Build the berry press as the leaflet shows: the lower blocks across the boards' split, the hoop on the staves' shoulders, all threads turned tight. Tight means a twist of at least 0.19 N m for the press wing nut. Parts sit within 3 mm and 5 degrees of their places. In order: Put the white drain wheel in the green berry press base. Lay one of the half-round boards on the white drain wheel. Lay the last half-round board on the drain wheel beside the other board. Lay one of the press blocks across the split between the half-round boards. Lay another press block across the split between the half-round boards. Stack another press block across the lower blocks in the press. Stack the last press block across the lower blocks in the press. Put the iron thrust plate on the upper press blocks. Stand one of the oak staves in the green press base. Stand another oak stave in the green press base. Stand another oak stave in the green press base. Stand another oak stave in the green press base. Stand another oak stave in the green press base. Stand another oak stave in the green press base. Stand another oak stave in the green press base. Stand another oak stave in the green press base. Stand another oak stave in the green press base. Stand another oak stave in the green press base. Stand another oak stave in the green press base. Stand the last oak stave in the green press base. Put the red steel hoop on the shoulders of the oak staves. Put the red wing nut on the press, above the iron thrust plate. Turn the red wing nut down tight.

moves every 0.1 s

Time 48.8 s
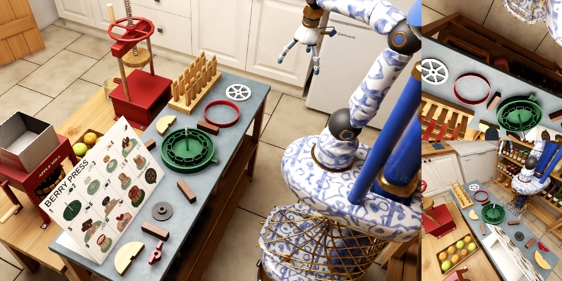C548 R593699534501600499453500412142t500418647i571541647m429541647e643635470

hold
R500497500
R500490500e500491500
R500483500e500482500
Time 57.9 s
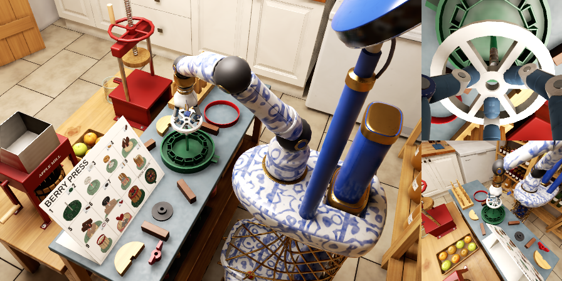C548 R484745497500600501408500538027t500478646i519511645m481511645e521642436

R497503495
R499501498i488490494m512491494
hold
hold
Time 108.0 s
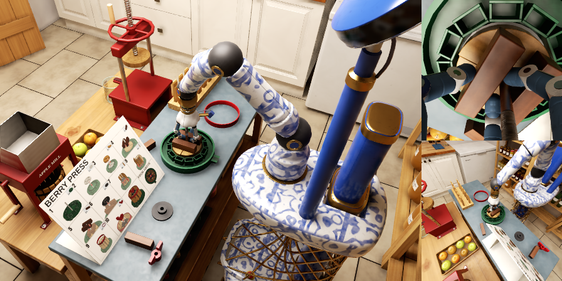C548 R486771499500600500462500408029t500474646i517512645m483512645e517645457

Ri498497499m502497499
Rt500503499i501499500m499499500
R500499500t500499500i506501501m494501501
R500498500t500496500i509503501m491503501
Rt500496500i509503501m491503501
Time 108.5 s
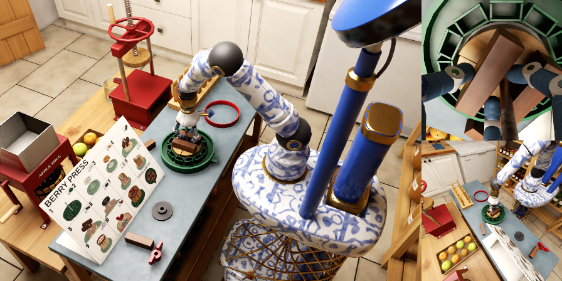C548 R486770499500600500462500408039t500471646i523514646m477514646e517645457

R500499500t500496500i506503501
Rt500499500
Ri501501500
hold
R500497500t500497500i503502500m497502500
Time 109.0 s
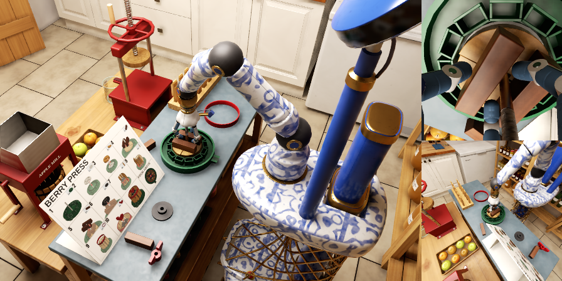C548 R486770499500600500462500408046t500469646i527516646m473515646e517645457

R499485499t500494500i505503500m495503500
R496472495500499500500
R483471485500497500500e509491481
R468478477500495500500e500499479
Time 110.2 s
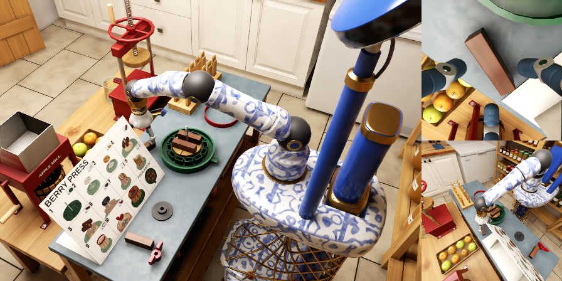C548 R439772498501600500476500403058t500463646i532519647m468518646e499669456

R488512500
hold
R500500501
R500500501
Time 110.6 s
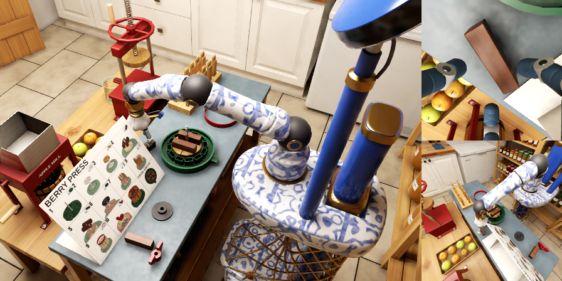C548 R437774498500600500477500403058t500463646i532519647m468518646e497673457

R500503501t500502500i498499500m502499500
R500513501t500508500i493496500m507496500
R500524502t500511500i490494500m510494500
R500524502t500511500i490494500m510494500
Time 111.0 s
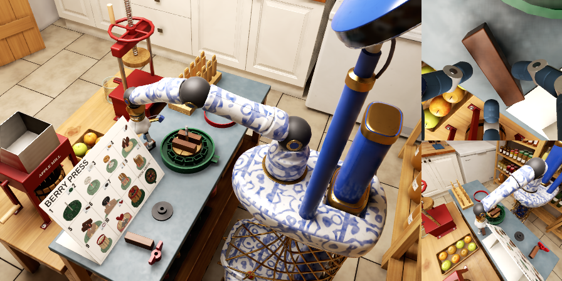C548 R437781498501600500477500403042t500472646i525515647m475514647e496677458

R500518500t500502499i497498499m503498499
R500509499t500505498i493496497m507496497
hold
Rm505498499
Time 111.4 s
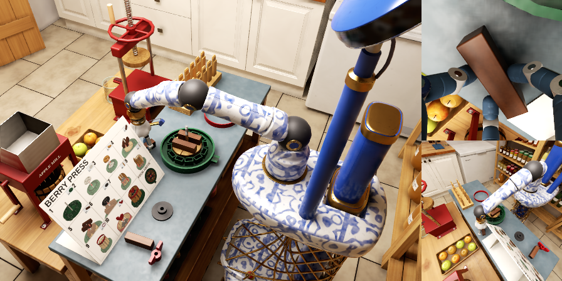C548 R437785498500600500477500403033t500476645i523513646m479510645e495679459

Rt500502500i495497499m503501500
Rt500501500i496497499m501502500
hold
Rm502502500
R501499500
hold
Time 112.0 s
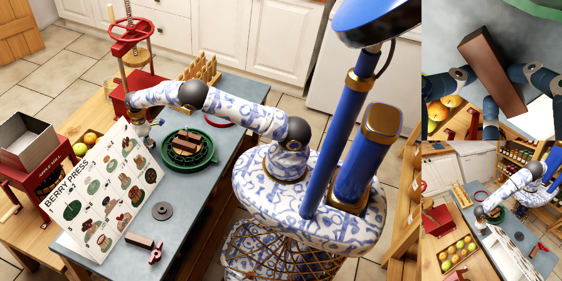C548 R437785498500600500477500403034t500476646i523513646m479511646e495679459

R500499500
hold
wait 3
R500500500
hold
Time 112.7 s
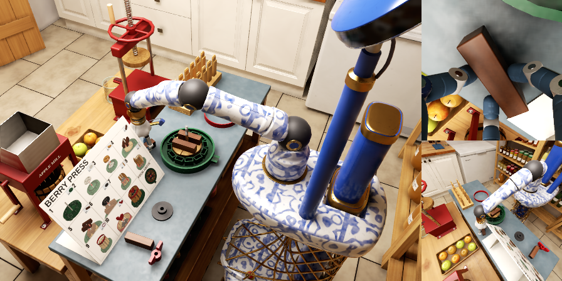C548 R437784498500600500477500403034t500476646i523513646m479511646e495679459

hold
hold
R500499500i495496498m502502500
hold
Ri496498499m502499499
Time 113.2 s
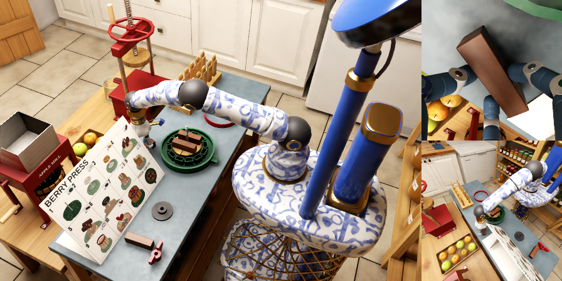C548 R437784498500600500477500403034t500476646i523513646m479512646e495679459

hold
hold
R505482500500499501500t500502500i495497499m503500500
R512463501500497501500e511469493
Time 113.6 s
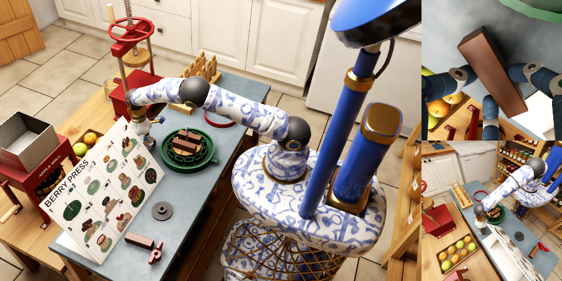C548 R439779498499600500478500402033t500476646i523513647m479511646e496676459

R525453500500495500500i494496498m503500499
R535450499499494499500t500502499
R542450499499493499500t500503499m504500498
R545452498500492499500i493496497
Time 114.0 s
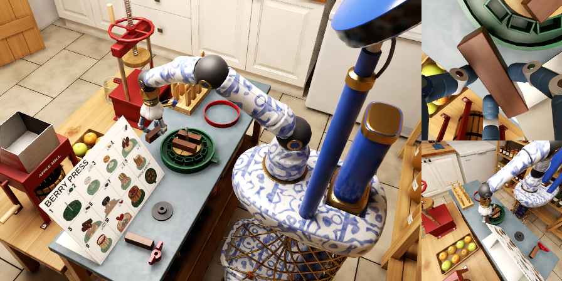C548 R454758498498600500488500401032t500476646i523513647m480510645e508655456

R546454495500491499500t500504499i492495497m505500499e540457489
R547456492500491498500t500503499
R551461489500491498500
R553470488499491499500
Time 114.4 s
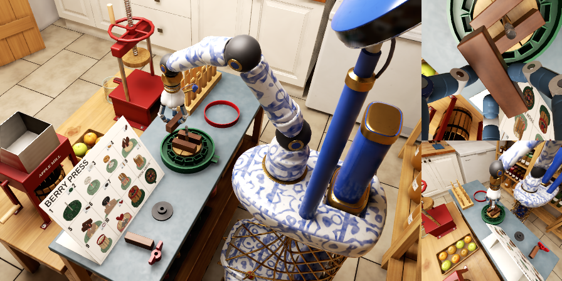C548 R475740495498600500501500400032t500477646i523513647m480510645e528637451

R549489489499493499500
R542508492500494498500
R530528494500494498500
R519540496500495499500e485506503
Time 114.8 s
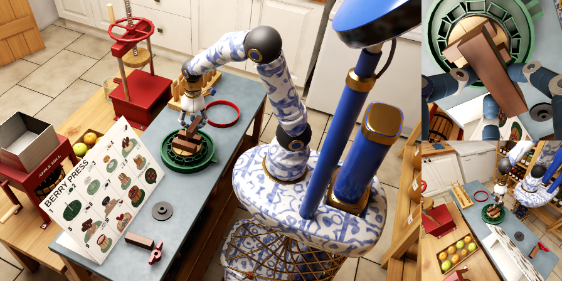C548 R492746492499600500511500401032t500477646i523513647m480510645e540630452

R509538499500497499500e478510503
R504528500500498499500
R502515500
hold
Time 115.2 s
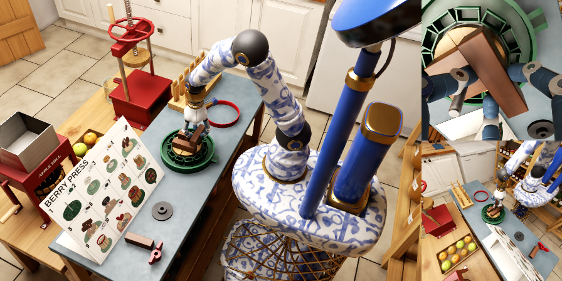C548 R493757492500600500513500401032t500477646i523513647m480510645e533634453

Rt500502499i494496497m503501499
Rt500501500i495497498m502502500
R498500501
R492503503i494496498
R487507506501500499500
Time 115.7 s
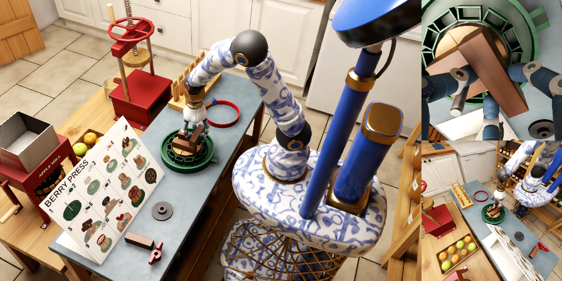C548 R492757492500600500513500401033t500476646i523513647m480511646e531635453

R487509506
R492509504
R496507502
R499505500
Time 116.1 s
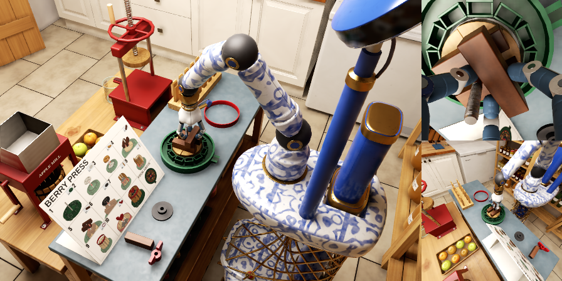C548 R488761494501600500513500401033t500476646i523513647m480511646e526638455

R500503500
hold
hold
Ri495497498
R500499500t500501500i498499500m501500500
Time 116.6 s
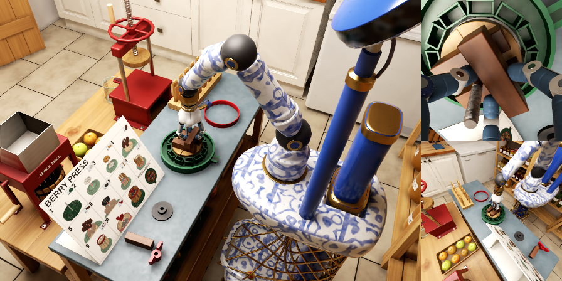C548 R488762494501600500513500401033t500476646i523513647m480511646e526638455

R500498500t500499500i501500500m499500500
Rt500498500i501501500m499501500
Rt500497500i502501500m498502500
Rt500497500m497502500
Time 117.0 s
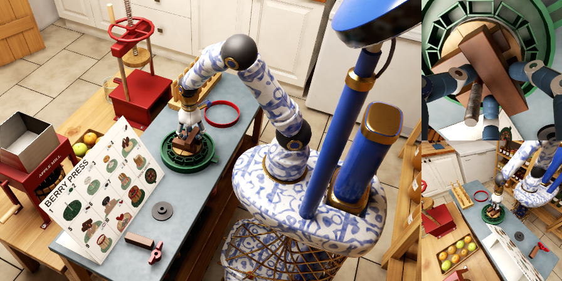C548 R488762494501600501513500401036t500475646i525514647m479511646e526638455

Rt500496500i503502500m496502500
Rt500496500i502501499m496502500
Rm497502500
R501491500t500496501i502502500m496503501
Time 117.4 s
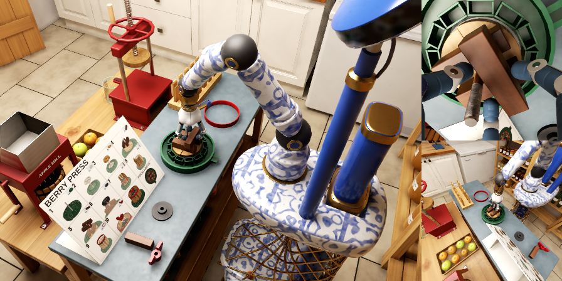C548 R488762494501600501513500401044t500470646i527515646m475514646e526638455

R501475500t500493500i505503500m494505500
R503464496
R506463489m496503500
R504473478499499500500
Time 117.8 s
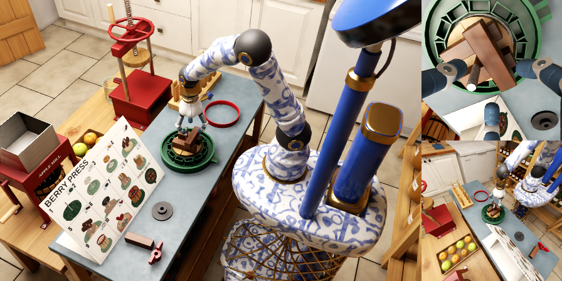C548 R489748492500600501513501401056t500463646i531518646m469518646e536632451

R499489464
R492502452499497500500e507497482
R484509446499492500500
R479513444500489500500
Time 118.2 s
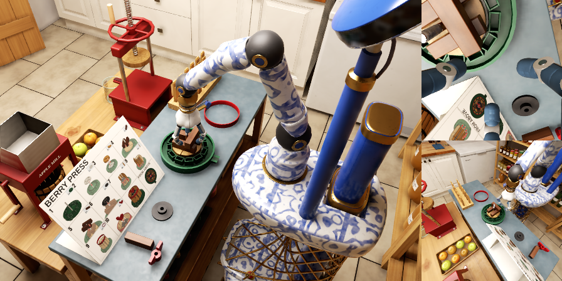C548 R487747472500600500520500402057t500463646i532518646m468519646e540630445

R476515445500488500500
R475515446499487500500
R474516446499486500500
R473516446499486501500e480514477
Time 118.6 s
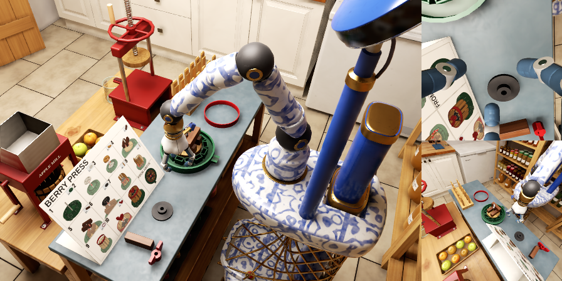C548 R476754448501600501538500408057t500463646i532518646m468519646e533634436

R473516446499486501500e480516475
R473517446499487501500e480519476
R473517447499487501500
R472517447499488501500
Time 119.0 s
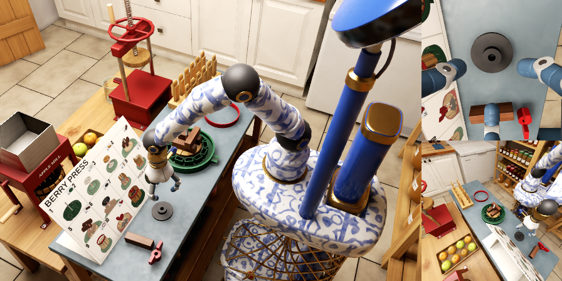C548 R465761424500600500556500417057t500463646i532518646m468519646e524643425

R472517448500489501500
R473518450500492501500
R476517454499496501500e484528476
R480516463
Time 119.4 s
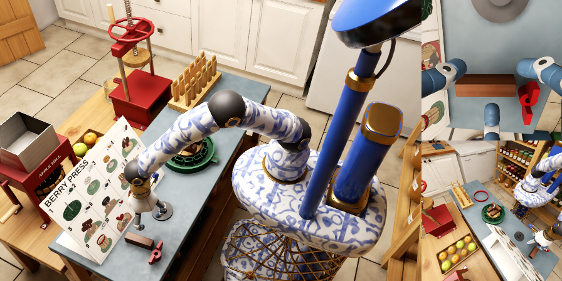C548 R455769402501600501566500425057t500463646i532518646m468519646e516655414

R486515474
R491512485
R496506494
hold
